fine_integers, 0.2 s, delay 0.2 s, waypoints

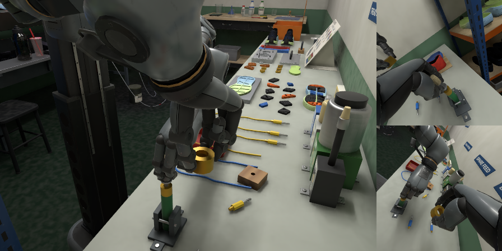R 687 -275 276, -1 -1 -100, -2 100 -1, 26, tips 17 26 123, 25 68 125, 6 69 124, -14 43 56. L 567 -218 160, -6 -14 -99, -32 94 -12, 0, tips 16 -40 122, 25 -64 125, 6 -49 122, -14 -43 56. Base. Camera 881 -531 487, -57 68 -46, 76 65 0
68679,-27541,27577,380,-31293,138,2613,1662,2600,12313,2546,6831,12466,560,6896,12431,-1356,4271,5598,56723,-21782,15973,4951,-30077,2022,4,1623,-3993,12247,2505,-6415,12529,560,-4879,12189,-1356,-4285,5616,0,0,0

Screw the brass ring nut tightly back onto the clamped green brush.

68564,-27614,27633,519,-31295,140,1243,2127,5972,10917,2444,5009,11872,560,5218,11743,-1345,4275,5590,56653,-21755,14705,4965,-30082,1990,0,2176,-6654,10957,2305,-3916,11431,560,-4963,12189,-1341,-4243,5637,-7,-1,5
